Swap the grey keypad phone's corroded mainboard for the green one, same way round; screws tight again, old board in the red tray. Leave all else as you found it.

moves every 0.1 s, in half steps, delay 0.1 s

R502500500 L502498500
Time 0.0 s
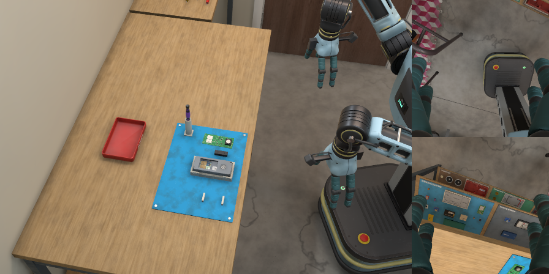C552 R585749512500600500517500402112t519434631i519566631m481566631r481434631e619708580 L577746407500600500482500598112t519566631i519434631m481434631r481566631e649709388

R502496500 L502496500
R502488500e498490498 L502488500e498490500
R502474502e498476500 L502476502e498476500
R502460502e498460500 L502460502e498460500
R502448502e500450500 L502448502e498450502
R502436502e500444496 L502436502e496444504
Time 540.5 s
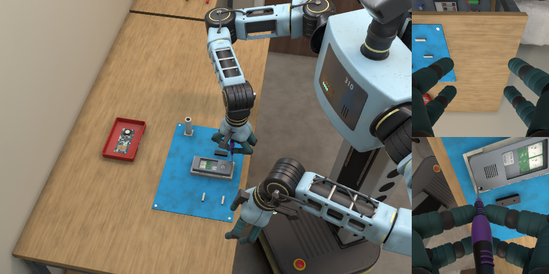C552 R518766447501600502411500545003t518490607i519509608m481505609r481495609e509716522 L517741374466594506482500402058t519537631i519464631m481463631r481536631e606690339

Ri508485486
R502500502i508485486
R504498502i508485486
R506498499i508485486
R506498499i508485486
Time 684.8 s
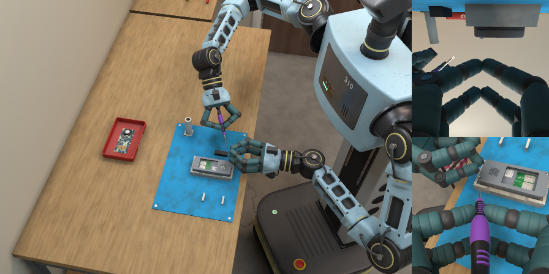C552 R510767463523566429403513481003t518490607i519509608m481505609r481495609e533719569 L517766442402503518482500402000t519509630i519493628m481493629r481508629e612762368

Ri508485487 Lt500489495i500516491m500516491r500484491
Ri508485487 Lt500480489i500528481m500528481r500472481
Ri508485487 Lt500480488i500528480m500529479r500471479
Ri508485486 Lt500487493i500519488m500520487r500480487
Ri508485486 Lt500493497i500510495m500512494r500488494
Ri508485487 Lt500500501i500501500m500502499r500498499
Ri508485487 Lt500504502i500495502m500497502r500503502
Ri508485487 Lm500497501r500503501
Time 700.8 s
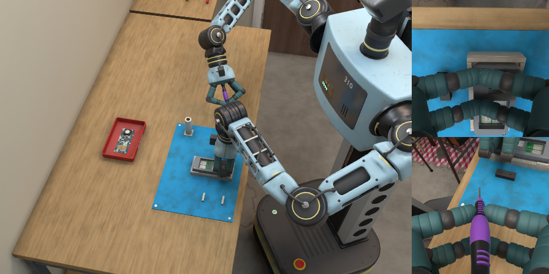C552 R514765484523566429403513481003t518490607i519509608m481505609r481496609e548708580 L511780443496600501482500402000t519504606i519494607m481495607r481505607e558735381

Ri509485486
Ri509485486
Ri509485486
Ri509485486
Ri509485486
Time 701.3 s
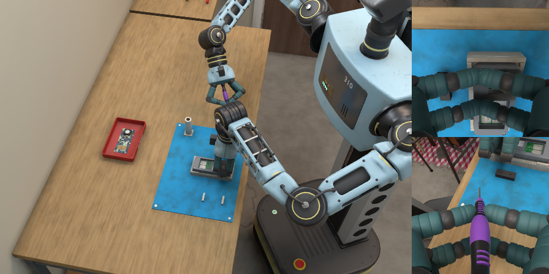C552 R514765484523566429403513481003t518490607i519509608m481505609r481496609e548708580 L511780443496600501482500402000t519504606i519494607m481495607r481505607e558735381

Ri509485486
Ri509485486
Ri509485486
Rt499510491i509485486 L502500498
Ri509485486 L502502498
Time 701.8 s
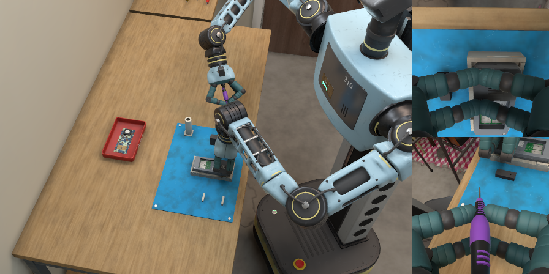C552 R514765484523566429403513481003t518490607i519509608m481505609r481496609e548708580 L511780443496600501482500402000t519504606i519494607m481495607r481505607e558735381

Ri509485486
Ri509485486
Ri509485486 L502502498
Ri509485486
Ri509485486
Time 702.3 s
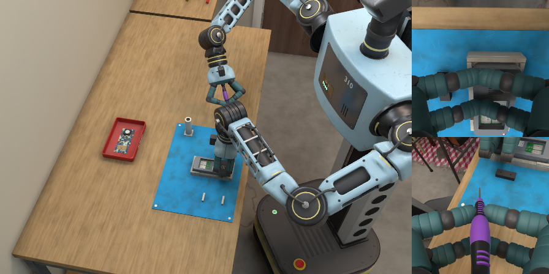C552 R514765484523566429403513481003t518490607i519509608m481505609r481496609e548708580 L511780443496600501482500402000t519504606i519494607m481495607r481505607e557735381

Ri509485486
Ri509485486
Ri509485486
Ri509485486
Ri509485486
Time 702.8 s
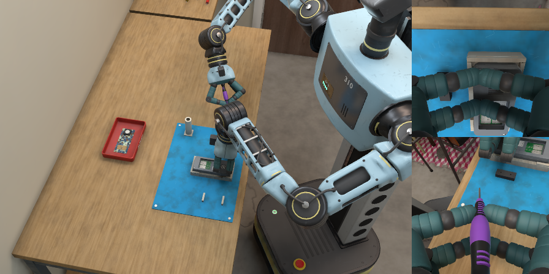C552 R514765484523566429403513481003t518490607i519509608m481505609r481496609e548708580 L511780443496600501482500402000t519504606i519494607m481495607r481505607e558735381

Ri509485486
Ri509485486
Ri509485486
Ri509485486 L502500498
Ri509485486 L502498498
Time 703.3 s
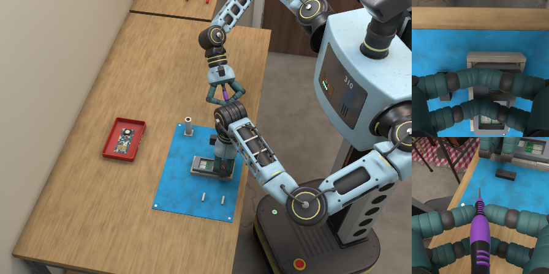C552 R514765484523566429403513481003t518490607i519509608m481505609r481496609e548708580 L511780443496600501482500402000t519504606i519494607m481495607r481505607e558735381

Ri509485486
Ri509485486
Ri509485486 L502496498
Ri509485486
Ri509485486
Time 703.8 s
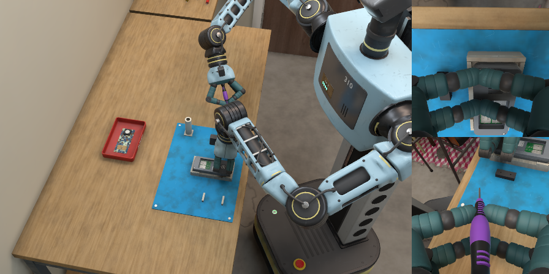C552 R514765484523566429403513481003t518490607i519509608m481505609r481496609e548708580 L511780443496600501482500402000t519504606i519494607m481495607r481505607e557735380

Ri509485486
Ri509485486 L502498500
Ri509485486 L502496500
Ri509485486
Ri509485486
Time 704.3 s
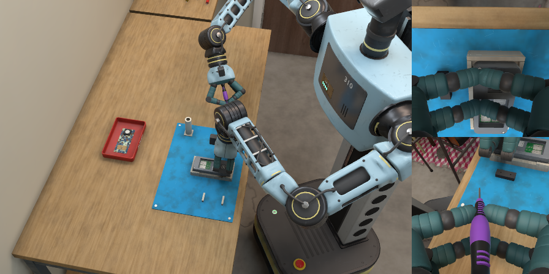C552 R514765484523566429403513481003t518490607i519509608m481505609r481496609e548708580 L511780443496600501482500402000t519504606i519494607m481495607r481505607e557734381

Ri509485486 L504498500
Ri509485486
Ri509485486
Ri509485486
Ri509485486
Ri509485486 L502498498t500493494i500513489m500513489r500487489
Ri509485486 Lt500496497i500509493m500508493r500492493
Ri509485486 Lt500499499i500504497m500504497r500496497
Ri509485486 Lt500502501i500499500m500499500r500502500
Ri509485486 L502496500t500503501i500498500m500498500r500502500
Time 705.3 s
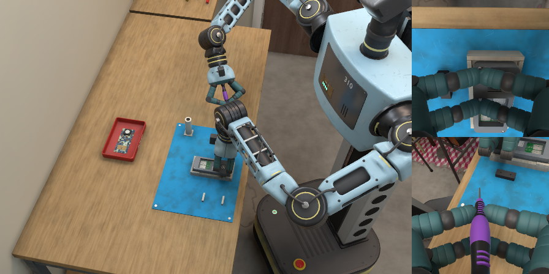C552 R514765484523566429403513481003t518490607i519509608m481505609r481496609e548708580 L511779443496600501482500402000t519506607i519494607m481494608r481506607e557734380

Ri509485486 L502494500i500498500m500498500r500502500
Ri509485486 L502490500
Ri509485486 L502486500500498500500t500498499i500503498m500503498r500497498
Ri509485486 L502484498500486500500t500499499i500502499m500501499r500499499
Ri509485486 L502486498500472500500t500502501i500498501m500498501r500502501
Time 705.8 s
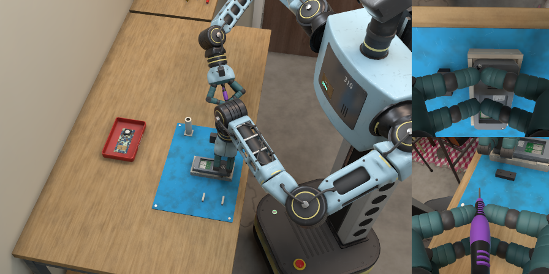C552 R514765484523566429403513481003t518490607i519509608m481505609r481496609e548708580 L511778443496600501484500401000t519507607i519493607m481493607r481507607e557734381

Ri509485486 L504490498500460500500t500504502i500496502m500495502r500505502
Ri509485486 L504494500500452500500i500496502
Ri509485486 L504496500500446500500
Ri509485486 L502498500500438500500r500501501
Ri509485486 L502498498500430500500m500500501e496498504
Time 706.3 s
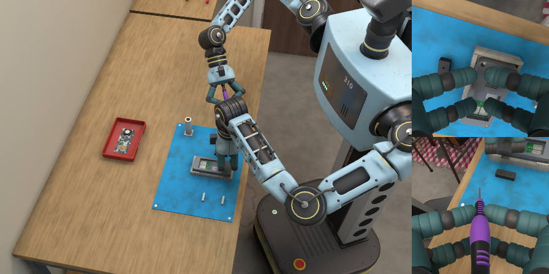C552 R514765484523566429403513481003t518490607i519509608m481505609r481496609e548708580 L511776443496600499517500401005t519511609i519489609m481489609r481512609e557735382

Rt500510492i509485486 L502498498500422500500i500501500m500501500r500499500e494492503
Ri509485486 L502498498500414500500
Ri509485486 L502498498502406500500e494486499
Ri509485486 L502498500502396500500t500499500m500501500r500499500
Ri509485486 L502498500502390500500e494486499
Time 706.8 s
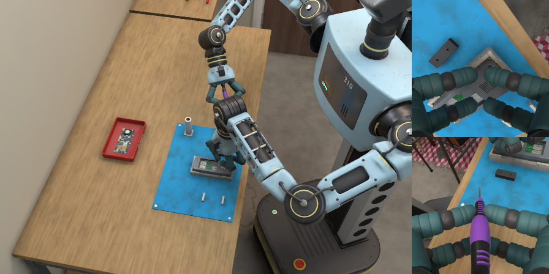C552 R514765484523566429403513481003t518490607i519509608m481505609r481496609e548708580 L511776443498600498570500429005t519511609i519490609m481489609r481511609e556734382

Ri509485486 L502498500502384500500e496494502
Ri509485486 L502498498502380500500
Ri509485486 L502498498502378500500e498494500
Ri509485486 L502500498502376500500
Ri509485486 L504502498502378500500e500502500
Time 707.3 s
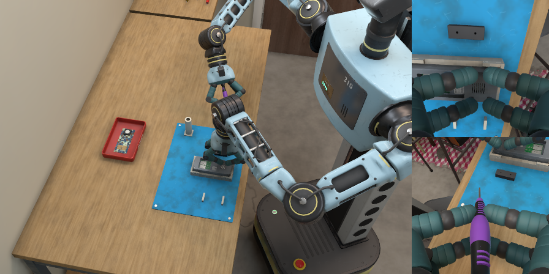C552 R514765484523566429403513481003t518490607i519509608m481505609r481496609e548708580 L511776443500600498600500503004t519510609i519490609m481490609r481510609e556733383

Ri509485486 L502502498502382502500
Ri509485486 L502502498502388502500e500498496
Ri509485486 L502500498500394502500
Ri509485486 L504500498500402502500
Ri509485486 L504502498500410502500
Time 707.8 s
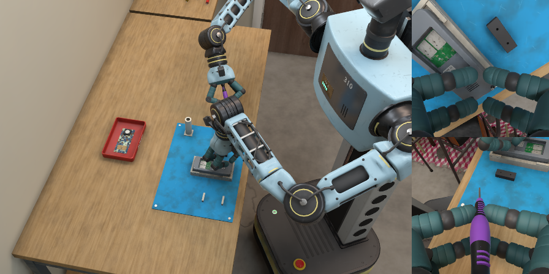C552 R514765484523566429403513481003t518490607i519509608m481505609r481496609e548708580 L511777443501600499569500573004t519510609i519490609m481490609r481510609e556734383

Ri509485486 L504502498502420502500e504512504
Ri509485486 L502502498502428502500e500498498
Ri509485485 L502500498500438500500e497488494
Ri509485485 L502500498500444500500
Ri509485486 L502500500500450500500
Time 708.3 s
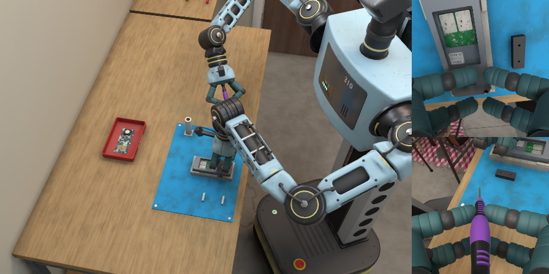C552 R514765484523566429403513481003t518490607i519509608m481505609r481496609e548708580 L511777442500600500526500597004t519510609i519490609m481490609r481510609e557734382

Ri509485486 L504500500500458502500
Ri509485486 L504500500500472502500
Ri509485486
Ri509485486 L502500498500494500500
Ri509485486
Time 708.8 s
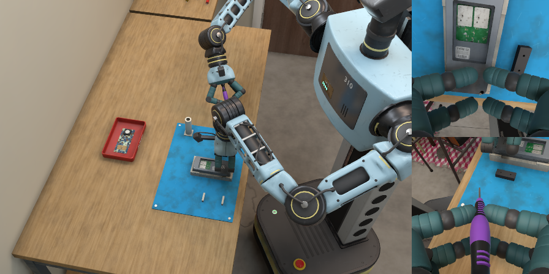C552 R514765484523566429403513481003t518490607i519509608m481505609r481496609e548708580 L511777442500600500506500600004t519510609i519490609m481490609r481510609e557736382

Ri509485486
Ri509485485
Ri509485485
Ri509485486
Ri509485486
Ri509485486 L504504498
Ri509485485 L504506498
Ri509485485 L504510498
Ri509485485 L502508500
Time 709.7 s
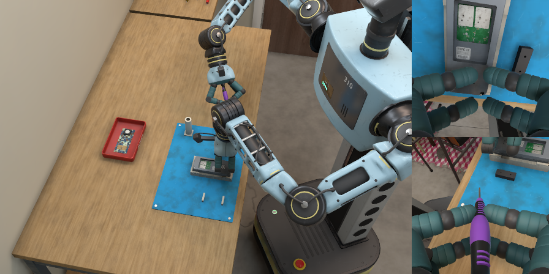C552 R514765484523566429403513481003t518490607i519509608m481505609r481496609e548708580 L512778442500600500506500600004t519510609i519490609m481490609r481510609e557736382

Ri509485486 L502508500
Ri509485486 L502506500
Ri509485485 L504506500
Ri509485485
Ri509485485 L504504498
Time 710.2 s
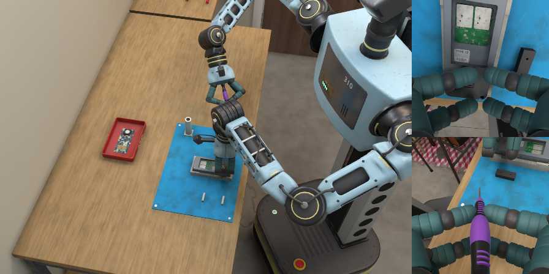C552 R514765484523566429403513481003t518490607i519509608m481505609r481496609e548708580 L512780442500600500506500600004t519510609i519490609m481490609r481510609e558737382

Ri509485485 L502502498
Ri509485485 L502502498
Ri509485485
Ri509485485
Ri509485485
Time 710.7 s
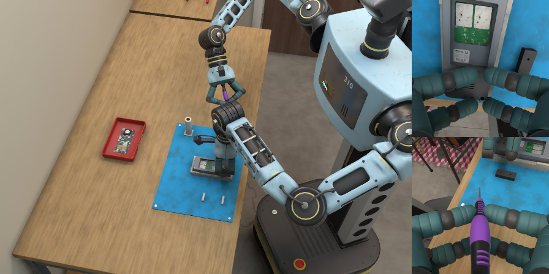C552 R514765484523566429403513481003t518490607i519509608m481505609r481496609e548708580 L512780442500600500506500600004t519510609i519490609m481490609r481510609e558737382

Ri509485485
Ri509485485
Ri509485485 Lt500501500
Ri509485485
Ri509485485
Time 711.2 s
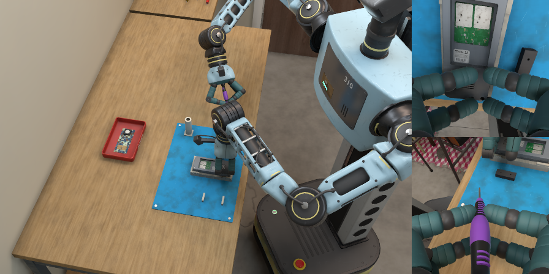C552 R514765484523566429403513481003t518490607i519509608m481505609r481496609e548708580 L512780442500600500506500600004t519510609i519490609m481490609r481510609e558737382

Ri509485485
Ri509485485
Ri509485485
Ri509485485 Lm500499500
Ri509485485
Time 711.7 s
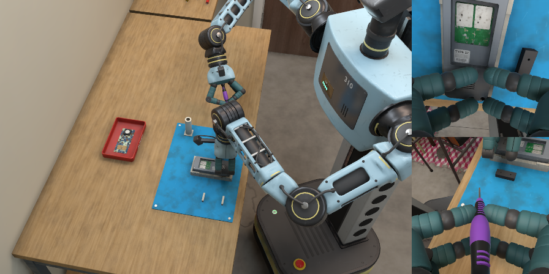C552 R514765484523566429403513481003t518490607i519509608m481505609r481496609e548708580 L512780442500600500506500600004t519510609i519490609m481490609r481510609e558737382

Ri509485485
Ri509485485
Ri509485485
Ri509485485
Ri509485485 Lt500500501
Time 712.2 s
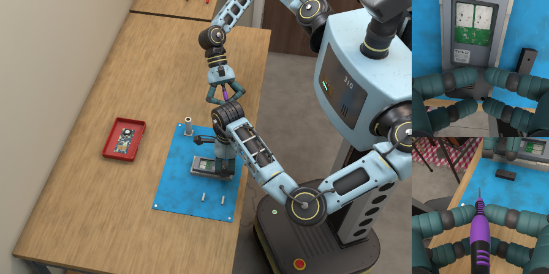C552 R514765484523566429403513481003t518490607i519509608m481505609r481496609e548708580 L512780442500600500506500600004t519510609i519490609m481490609r481510609e558737382

Ri509485485
Ri509485485
Ri509485485
Ri509485485
Ri509485485
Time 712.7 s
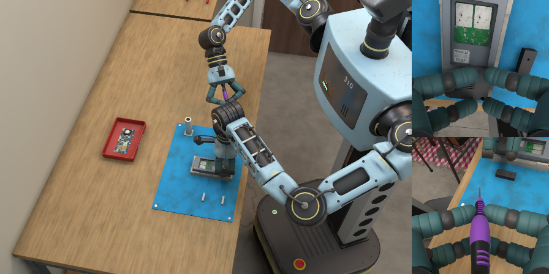C552 R514765484523566429403513481003t518490607i519509608m481505609r481496609e548708580 L512780442500600500506500600004t519510609i519490609m481489609r481510609e558737382

Ri509485485
Ri509485485
Ri509485485
Ri509485485 L502502500
Ri509485485 Lt500499501i500501500m500501500r500499500
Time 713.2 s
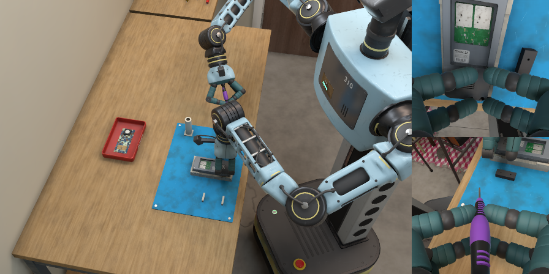C552 R514765484523566429403513481003t518490607i519509608m481505609r481496609e548708580 L512780442500600500506500600004t519510609i519490609m481489609r481510609e558737382

Ri509485485 L502504500t500495500i500505500m500505500r500495500
Ri509485485
Ri509485485 Lt500496500i500505500m500505500r500495500
Ri509485485 Lt500498498i500504497m500504497r500496497
Ri509485485 Lt500493494i500511491m500510491r500490491
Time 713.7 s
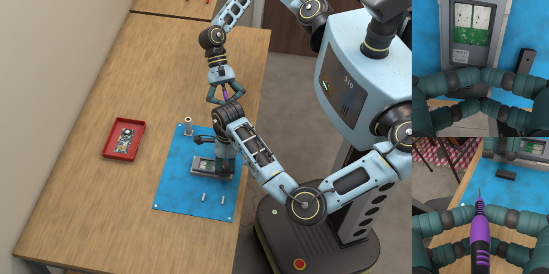C552 R514765484523566429403513481003t518490607i519509608m481505609r481496609e548708580 L512780443500600500506500600000t519506609i519493609m481493609r481506609e558737382

Ri509485485 Lt500489490i500516485m500516485r500484485
Ri509485485 Li500516485m500516485r500484485
Ri509485485
Ri509485485 L502502500m500515486
Ri509485485
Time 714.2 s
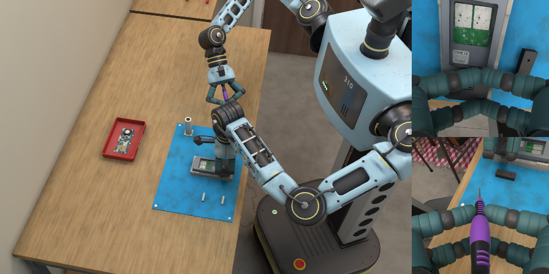C552 R514765484523566429403513481003t518490607i519509608m481505609r481496609e548708580 L512781442500600500506500600000t519505607i519495607m481495607r481505607e558737383

Ri509485485
Ri509485485
Ri509485485
Ri509485485 Lr500485486
Ri509485485
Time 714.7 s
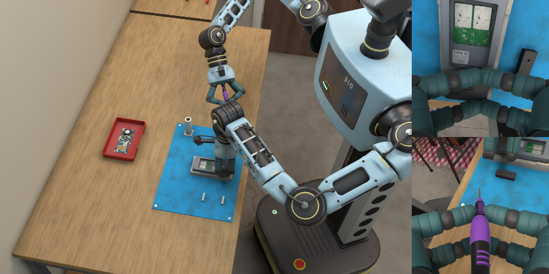C552 R514765484523566429403513481003t518490607i519509608m481505609r481496609e548708580 L512781443500600500506500600000t519505607i519495607m481495607r481505607e558737383

Ri509485485
Ri509485485
Ri509485485
Ri509485485
Ri509485485
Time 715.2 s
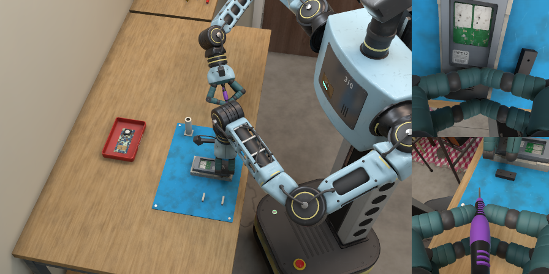C552 R514765484523566429403513481003t518490607i519509608m481505609r481496609e548708580 L512781443500600500506500600000t519505607i519495607m481495607r481505607e558737383

Ri509485485
Ri509485485
Ri509485485
Ri509485485
Ri509485485
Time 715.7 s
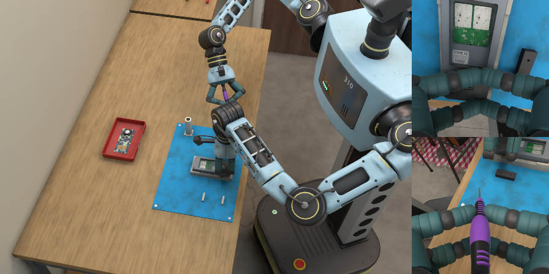C552 R514765484523566429403513481003t518490607i519509608m481505609r481496609e548708580 L512781443500600500506500600000t519505607i519495607m481495607r481505607e558737383

Ri509485485
Ri509485485
Ri509485485
Ri509485485
Ri509485485 L504504498
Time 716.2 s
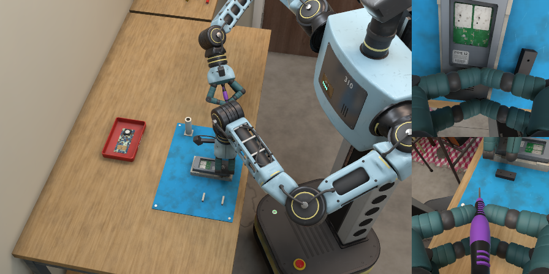C552 R514765484523566429403513481003t518490607i519509608m481505609r481496609e548708580 L512781443500600500506500600000t519505607i519495607m481495607r481505607e558737383

Ri509485485 L504504498500500498500
Ri509485485
Ri509485485
Ri509485485 L502504498500500498500
Ri509485485
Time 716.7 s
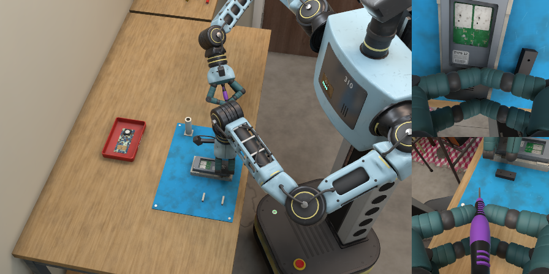C552 R514765484523566429403513481003t518490607i519509608m481505609r481496609e548708580 L512781443501600500506500600000t519505607i519495607m481495607r481505607e558737383

Ri509485485 L502502498500500496500
Ri509485485
Ri509485485 L502502498500500496500
Ri509485485 Li500515487
Ri509485485 L502502500500500496500r500484486
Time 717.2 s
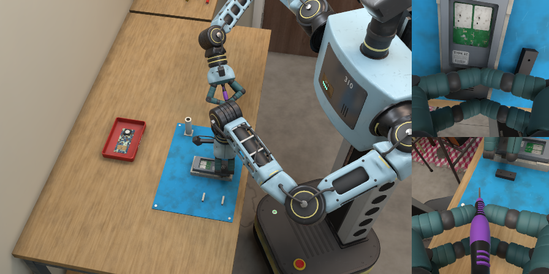C552 R514765484523566429403513481003t518490607i519509608m481505609r481496609e548708580 L512781442503600499506500600000t519505607i519495607m481495608r481505608e557737383

Ri509485485
Ri509485485 L502502500502500496500
Ri509485485 L502502498502500496500
Ri509485485
Ri509485485 L502502498500500496500
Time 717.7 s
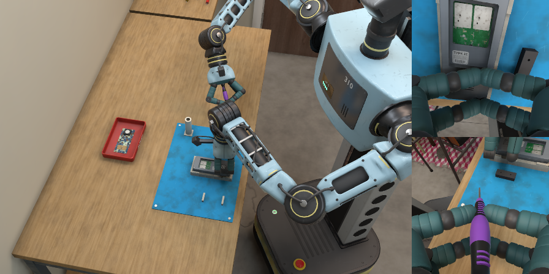C552 R514765484523566429403513481003t518490607i519509608m481505609r481496609e548708580 L512781443505600500506500600000t519505607i519495607m481495608r481505608e557737384

Ri509485485
Ri509485485
Ri509485485
Ri509485485
Ri509485485
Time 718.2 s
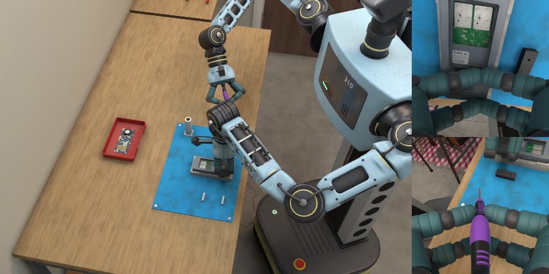C552 R514765484523566429403513481003t518490607i519509608m481505609r481496609e548708580 L512781443506600500506500600000t519505607i519495607m481495608r481505608e557736384

Ri509485485
Ri509485485
Ri509485485
Ri509485485
Ri509485485 L502504500500500496500
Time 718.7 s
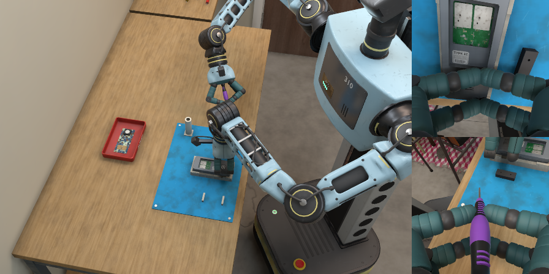C552 R514765484523566429403513481003t518490607i519509608m481505609r481496609e548708580 L512781443506600500506500600000t519505607i519495607m481495608r481505608e557736384

Ri509485485
Rt499510493i509485485
Ri509485485 L502504498500502496500
Ri509485485
Rt500510492i509485485 L502504498500500496500
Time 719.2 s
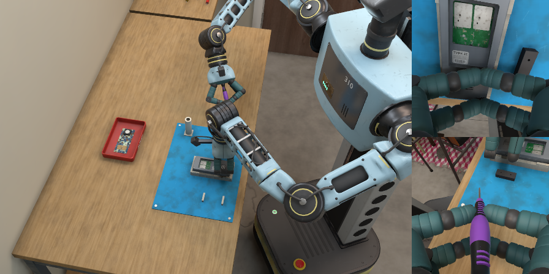C552 R514765484523566429403513481003t518490607i519509608m481505609r481496609e548708580 L512780443507600499506500600000t519505607i519495607m481495608r481505608e557736385

Ri509485485
Ri509485485
Ri509485485 Lr500485485
Ri509485485
Ri509485485
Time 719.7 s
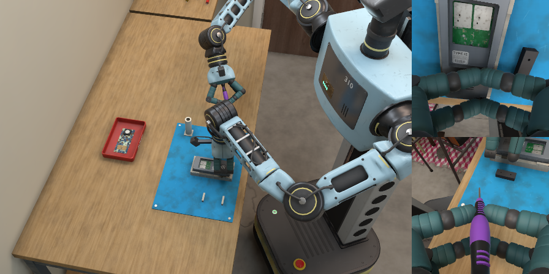C552 R514765484523566429403513481003t518490607i519509608m481505609r481496609e548708580 L512780443508600499506500600000t519505607i519495607m481495608r481505608e556736385

Ri509485485
Ri509485485
Ri509485485
Ri509485485 L504500498500500502500
Ri509485485 L504498498501500506500
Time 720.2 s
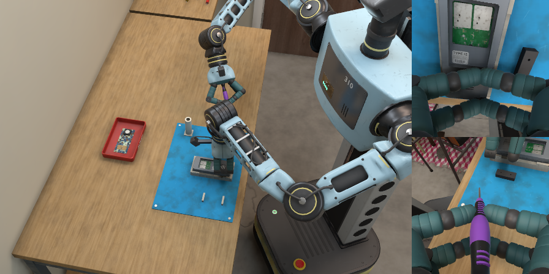C552 R514765484523566429403513481003t518490607i519509608m481505609r481496609e548708580 L512780443508600499506500600000t519505607i519495607m481495608r481505608e556736385

Ri509485485 L504496498501500508500t500494496i500510492m500510491r500490491
Ri509485485 L504494498501500510500t500501500i500501499m500501498r500499498
Ri509485485 L504492500501500510500t500505502i500495502m500496501r500505501
Ri509485485 L502494500501500510500m500496501r500505501
Ri509485485
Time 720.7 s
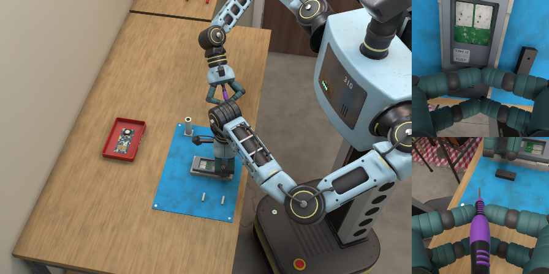C552 R514765484523566429403513481003t518490607i519509608m481505609r481496609e548708580 L512780442502600500506500600000t519508608i519493608m481493608r481507609e558737383

Ri509485485
Ri509485485
Ri509485485
Ri509485485
Ri509485485
Ri509485485
Ri509485485
Ri509485485 L502500500
Ri509485485 L502502498500500502500
Ri509485485 L502504498
Ri509485485 L502504498
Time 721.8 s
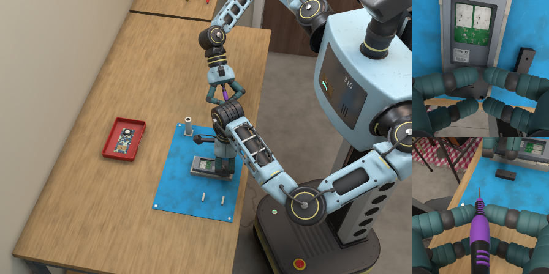C552 R514765484523566429403513481003t518490607i519509608m481505609r481496609e548708580 L512780442500600500506500600003t519510609i519490609m481491609r481510609e558737382

Ri509485485 L502504500
Ri509485485 L502504500
Ri509485485
Ri509485485
Ri509485485 Lt500501500m500499500
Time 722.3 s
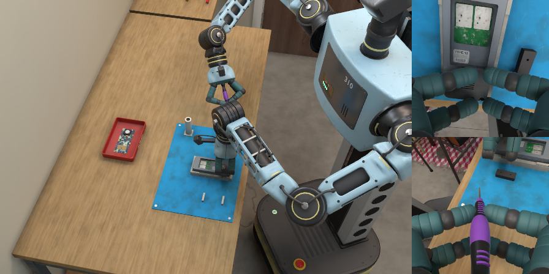C552 R514765484523566429403513481003t518490607i519509608m481505609r481496609e548708580 L512780443499600500506500600003t519509609i519490609m481491609r481510609e558737383

Ri509485485
Ri509485485 Lm500499501
Ri509485485
Ri509485485
Ri509485485 Li500499501
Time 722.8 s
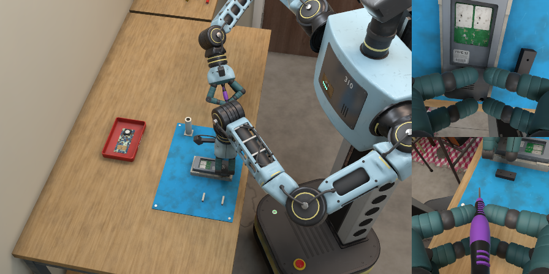C552 R514765484523566429403513481003t518490607i519509608m481505609r481496609e548708580 L512780443499600500506500600004t519510609i519490609m481490609r481510609e558737383

Ri509485485
Ri509485485 Lt500500501
Ri509485485 Lr500501501
Ri509485485 Lt500498501i500502501m500501501r500498501
Ri509485485 Lt500495500i500505500m500504500r500495500
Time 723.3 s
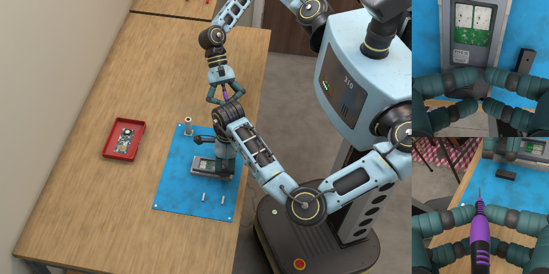C552 R514765484523566429403513481003t518490607i519509608m481505609r481496609e548708580 L512780443499600500506500600003t519510609i519490609m481490609r481510609e558737383

Ri509485485 L502504498m500505500r500495500
Ri509485485 Lt500496500i500504500m500505500r500501500
Ri509485485 Lt500497498i500505497m500505497r500495497
Ri509485485 Lt500492493i500512490m500511490r500488490
Ri509485485 Lt500488489i500518483m500516484r500482484
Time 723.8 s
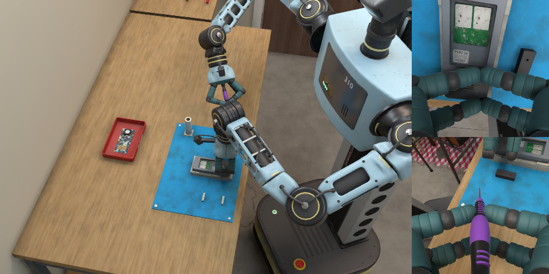C552 R514765484523566429403513481003t518490607i519509608m481505609r481496609e548708580 L511780443499600500506500600000t519505608i519494608m481495608r481506608e558737383

Ri509485485
Ri509485485 L504502498t500490491i500516485
Ri509485485
Ri509485485 L504504498
Ri509485485
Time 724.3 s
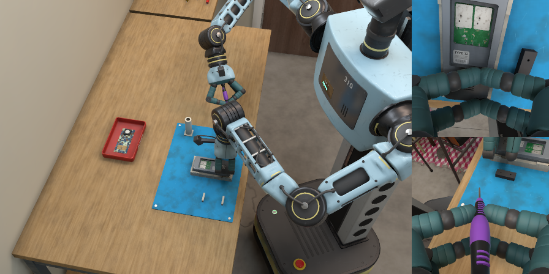C552 R514765484523566429403513481003t518490607i519509608m481505609r481496609e548708580 L512781442500600500506500600000t519505607i519495608m481495608r481505608e558737382

Ri509485485
Ri509485485
Ri509485486 Lt500491492i500515486m500514486r500485486
Ri509485486 Lt500494494i500511490m500510490r500489490
Ri509485485 Lt500497497i500506494m500506494r500493494
